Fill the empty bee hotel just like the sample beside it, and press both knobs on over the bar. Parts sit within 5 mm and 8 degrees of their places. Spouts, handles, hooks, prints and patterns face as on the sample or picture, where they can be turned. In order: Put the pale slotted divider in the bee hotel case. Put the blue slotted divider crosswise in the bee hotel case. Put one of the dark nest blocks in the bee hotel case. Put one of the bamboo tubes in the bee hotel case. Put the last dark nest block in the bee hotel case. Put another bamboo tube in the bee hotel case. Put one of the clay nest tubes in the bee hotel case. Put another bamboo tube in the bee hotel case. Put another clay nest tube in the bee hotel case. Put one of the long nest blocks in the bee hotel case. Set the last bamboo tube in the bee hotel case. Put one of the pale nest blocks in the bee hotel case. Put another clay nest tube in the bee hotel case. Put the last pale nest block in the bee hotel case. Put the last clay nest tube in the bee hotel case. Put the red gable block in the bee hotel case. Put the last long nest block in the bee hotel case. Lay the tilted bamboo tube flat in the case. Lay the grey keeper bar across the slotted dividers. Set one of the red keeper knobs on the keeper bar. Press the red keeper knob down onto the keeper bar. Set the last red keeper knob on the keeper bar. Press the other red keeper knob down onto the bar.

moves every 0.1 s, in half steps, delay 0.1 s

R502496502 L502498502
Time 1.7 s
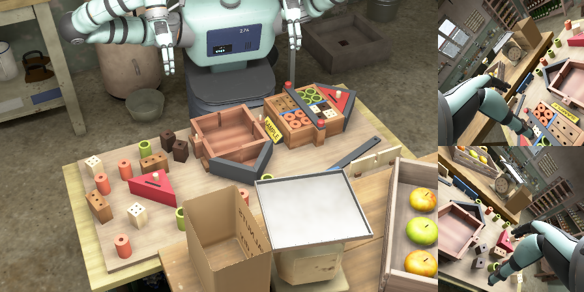C544 R462703541500600500518500402081t513490603i518589604m503590605e392692574 L547694551500600500482500598081t513510603i518411604m503410605e611668599

R502498502
R500500502e498498502 L500500502e500498496
Re496492506 Le502492498
Re495484508 Le504488500
R502498504e495482510 Le504486500
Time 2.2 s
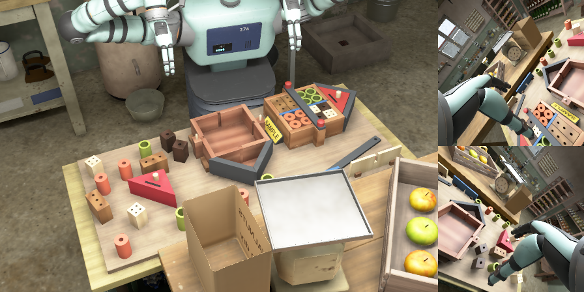C544 R462703541500600500518500402081t513490603i518589604m503590605e391690576 L547694551500600500482500598081t513510603i518411604m503410605e612666599

Re493478512 L502500502e504482500
R502500500e493476512 Le504480500
Re493474512 Le504478500
Re493474512 Le504478500
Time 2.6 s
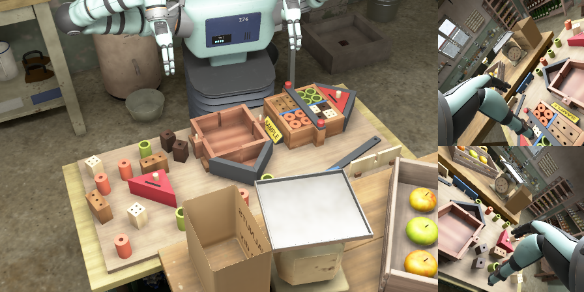C544 R462703541500600500518500402081t513490603i518589604m503590605e389685578 L547694551500600500482500598081t513510603i518411604m503410605e612662600

Re493472512 Le504478500
Re495472510 Le502478500
R500498502e495474508 L502498502e502478500
Re495474508 Le502478500
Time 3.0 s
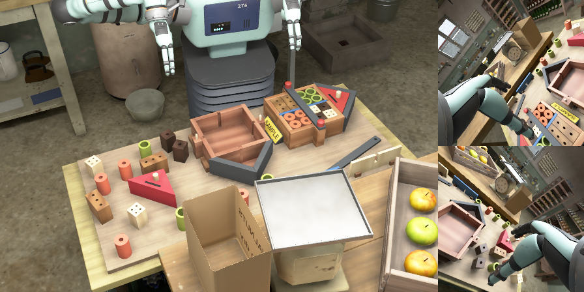C544 R462703541500600500518500402081t513490603i518589604m503590605e388679581 L547694551500600500482500598081t513510603i518411604m503410605e613657601

R502496504e498474506 Le502478500
Re498478504 L500498504e500480498
Re498482504 Le500484498
R500496502e500488502 L502496502e500488500
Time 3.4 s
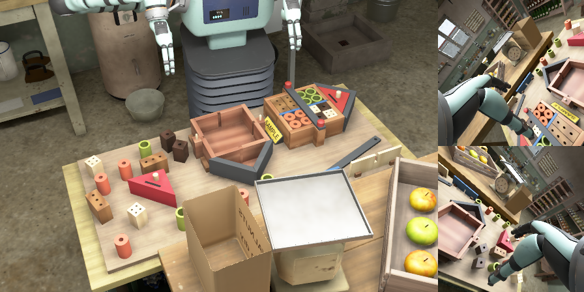C544 R462703541500600500518500402081t513490603i518589604m503590605e387672583 L547694551500600500482500598081t513510603i518411604m503410605e613650601

Re500492500 Le500494500
hold
hold
hold
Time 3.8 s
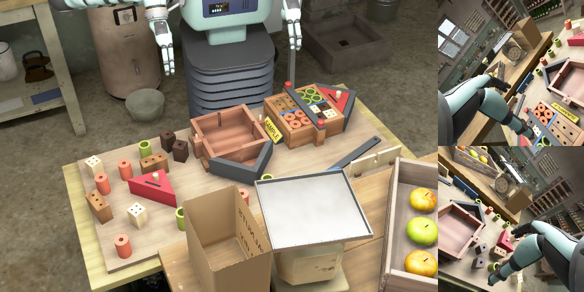C544 R462703541500600500518500402081t513490603i518589604m503590605e386671584 L547694551500600500482500598081t513510603i518411604m503410605e613650601

hold
hold
B500499501
B502490508
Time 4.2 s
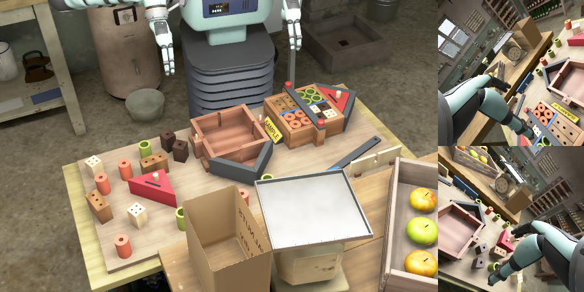C544 R462703541500600500518500402081t513490603i518589604m503590605e386671584 L547694551500600500482500598081t513510603i518411604m503410605e613650601

B506476520
B510463532
B513453539
B515448543
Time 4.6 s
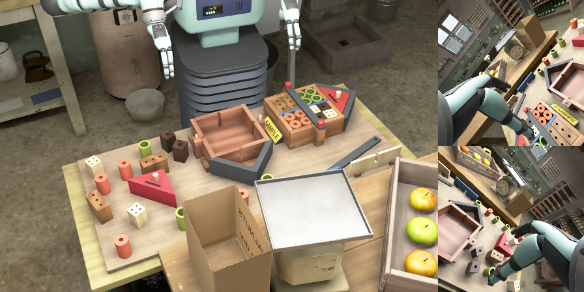C544 R459702532500600500526500404081t513490603i518589604m503590605e379671567 L543694549500600500473500596081t513510603i518411604m503410605e603649603

B514450542
B512458535
B508470525
B504485513
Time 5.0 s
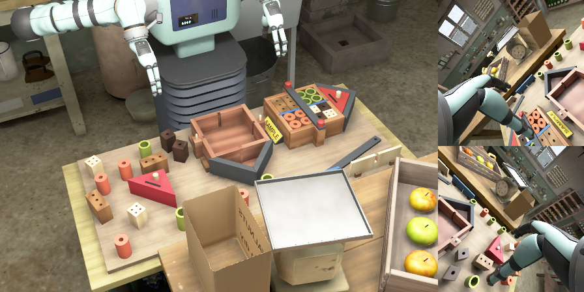C544 R452703518501600501536500407081t513490603i518589604m503590605e373671549 L534694544501600501464500593081t513510603i518411604m503410605e593650606

hold
hold
hold
hold
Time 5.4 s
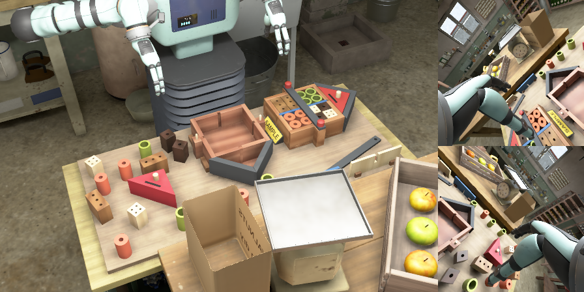C544 R455702518500600500537500407081t513490603i518589604m503590605e372671544 L536694545500600500463500593081t513510603i518411604m503410605e590649607

hold
hold
hold
hold
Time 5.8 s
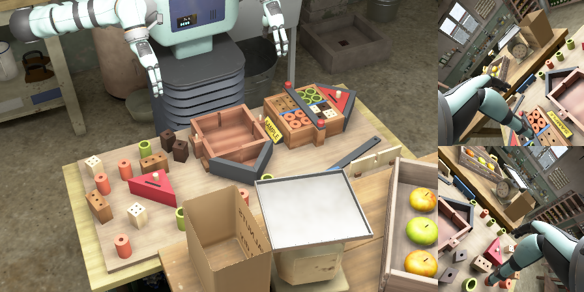C544 R453703517500600500537500407081t513490603i518589604m503590605e371671544 L535694544500600501463500593081t513510603i518411604m503410605e590649606

hold
E492511
E476534
E460556
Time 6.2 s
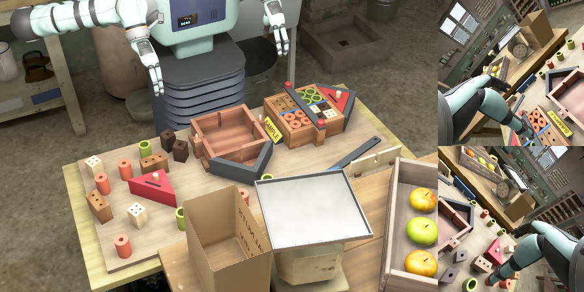C544 R454703518500600500537500407081t513490603i518589604m503590605e371671544 L535694544500600500463500593081t513510603i518411604m503410605e590649607

R500498502 L500498502 E456562
E467546
hold
hold
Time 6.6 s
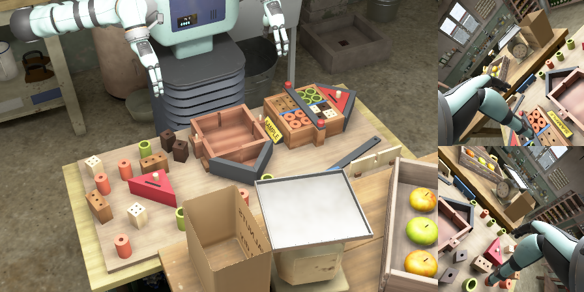C544 R454703517500600500537500407081t513490603i518589604m503590605e371671544 L535694544500600500463500593081t513510603i518411604m503410605e590650606

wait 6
Li501500500
Li502500500m501500500
Lm502500500
hold
hold
hold
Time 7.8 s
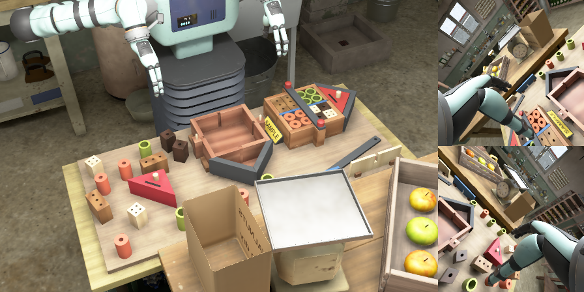C544 R454703517500600500537500407081t513490603i518589604m503590605e371671544 L535694544500600500463500593081t513510603i520411604m505410605e590650606

hold
L504486500t500498501i500505501m500502500
L515474493t500493501i500510501m500508500
L542474475t500488501i500514501m500512500
L567482459t500488501i500512500m500512500
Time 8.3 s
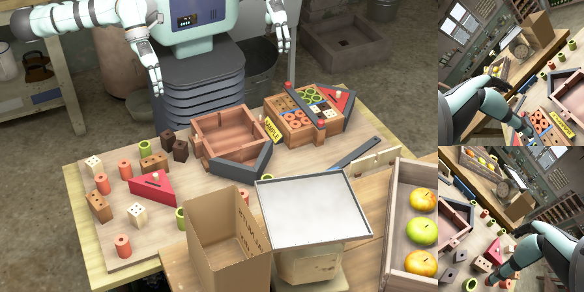C544 R454703518500600500537500407081t513490603i518589604m503590605e371671544 L539690541500600500463500593073t513505604i520421606m505418605e591650608

L584490451i500511500m500512500
L589494447t500495499i500511500m500512500
L589496447t500497498i500511500m500512500
L587496447t500493499i500512500m500512500
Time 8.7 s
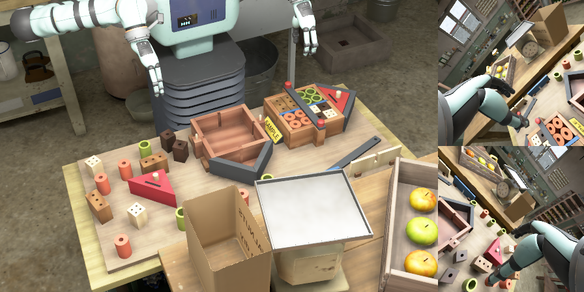C544 R454703517500600500537500407081t513490603i518589604m503590605e371671544 L556689531500600501463499593051t513495605i520433606m505431605e595655610

L587496447t500490500i500506500m500512500
L587500447t500489500i500506500m500505500
L585512447t500489500m500504500
L582524448t500499500i500502500
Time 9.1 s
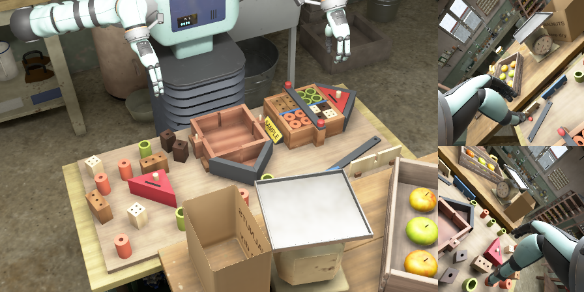C544 R454703518500600500537500407081t513490603i518589604m503590605e371671544 L575689519500600501463499593030t513485605i520443606m505442605e596661608

L578538452t501489498i499507498m500508498
L570554455t500498500i500500499m500501500
L559568463t500496500i501500500m500501500
L551578468t501485496i500506499m500506498
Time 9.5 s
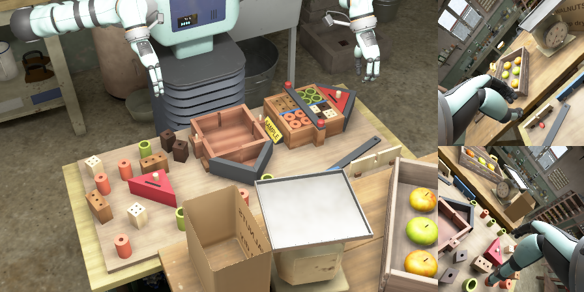C544 R454703517500600500537500407081t513490603i518589604m503590605e371671544 L593702507499600501463499593020t513479604i520446605m505446605e596671601

L540586473t499499500i500499500m500498500
L532592478i500497501
L525596486t499506502
L519598489m500498501
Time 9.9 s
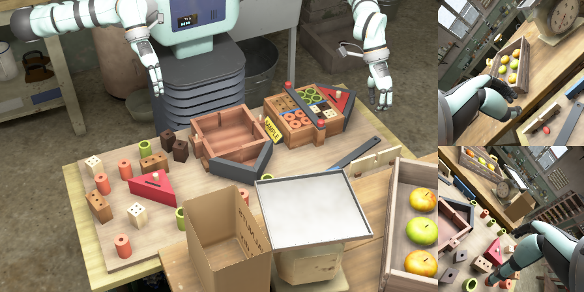C544 R454703518500600500537500407081t513490603i518589604m503590605e371671544 L601722502500600501463499593019t513476604i520445606m505445605e596682598

L515598491
L510600495498500500500
L504596498
L502588500e487542489
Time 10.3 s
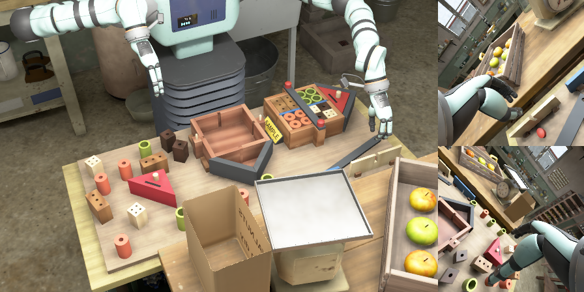C544 R454703518500600500537500407081t513490603i518589604m503590605e371671545 L604742500500600501463499593020t512477605i520444606m505444605e595691596

L502566500e487530487
L500542502
L500520504
L498504502
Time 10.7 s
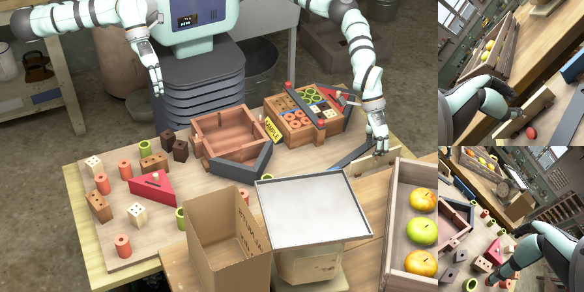C544 R454703518500600500537500407081t513490603i518589604m503590605e371671544 L604756500500600500463500593020t512477605i520444606m505444605e593698595

L498498502
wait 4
L500494504
L498492506
hold
